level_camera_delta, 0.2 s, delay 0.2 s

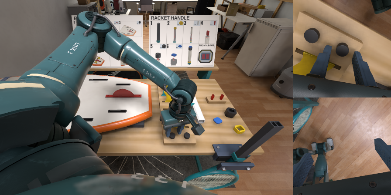R 572 180 -39, 0 100 0, 78 0 -63, 110. L 105 445 276, 0 100 0, -97 0 -26, 38. Base. Head 39 43. Camera 506, 0 68 73, 100 0 0

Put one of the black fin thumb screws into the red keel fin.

R500500500 L499519500500499500500 B500500500
